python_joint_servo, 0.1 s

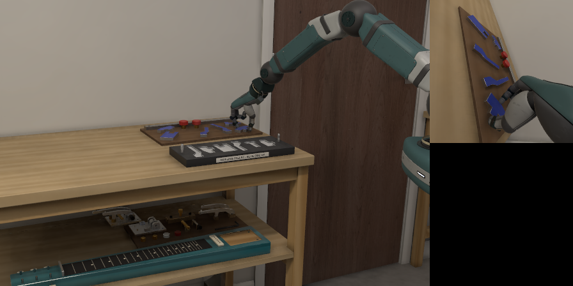R joints 48 50 76 13 -23, 540 -532 25, -10 -23 -97, 87 -50 3, 19, tips 16 23 124, 15 71 125, 6 44 71. Torso joints 581. Base. Camera 609 1278 454, 2 -97 -26, -100 -2 1
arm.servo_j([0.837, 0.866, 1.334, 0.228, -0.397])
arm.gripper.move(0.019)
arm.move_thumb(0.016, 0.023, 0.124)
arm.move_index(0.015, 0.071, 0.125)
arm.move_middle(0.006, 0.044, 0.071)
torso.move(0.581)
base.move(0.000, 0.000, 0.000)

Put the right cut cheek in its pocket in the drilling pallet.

arm.servo_j([0.831, 0.855, 1.371, 0.172, -0.538])
arm.gripper.move(0.005)
arm.move_thumb(0.016, 0.026, 0.124)
arm.move_index(0.016, 0.068, 0.124)
